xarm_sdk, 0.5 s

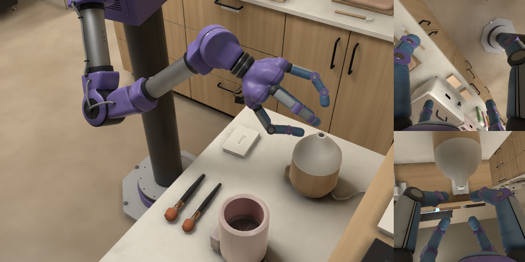R 714 -382 244, 86 1 -50, 39 61 68, 66, tips 0 -43 179, 43 0 179, 0 43 179, -43 0 179. L 444 406 319, 0 0 -100, 0 -100 0, 195, tips 0 110 179, 110 0 179, 0 -110 179, -110 0 179. Camera 846 -1132 916, -36 62 -69, 89 45 -6
right.set_servo_cartesian([714.5, -382.1, 244.2, 126.4, 31.8, 111.8])
right.set_gripper_position(286)
right.move_thumb(0.0, -42.5, 178.6)
right.move_index(42.6, 0.0, 178.9)
right.move_middle(0.0, 42.7, 179.0)
right.move_ring(-42.7, 0.0, 179.0)
left.set_servo_cartesian([444.0, 405.7, 319.4, -179.8, 0.1, 0.0])
left.set_gripper_position(850)
left.move_thumb(0.0, 109.8, 178.8)
left.move_index(109.9, 0.0, 178.8)
left.move_middle(0.0, -109.9, 178.8)
left.move_ring(-109.9, 0.0, 178.8)

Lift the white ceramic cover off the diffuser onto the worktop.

right.set_servo_cartesian([727.4, -373.0, 231.6, 156.4, 23.6, 139.9])
right.move_thumb(0.0, -42.4, 177.8)
right.move_index(42.9, 0.0, 179.0)
right.move_middle(0.0, 43.0, 179.1)
right.move_ring(-43.0, 0.0, 179.1)
left.set_servo_cartesian([444.0, 405.6, 319.4, -180.0, 0.0, 0.0])
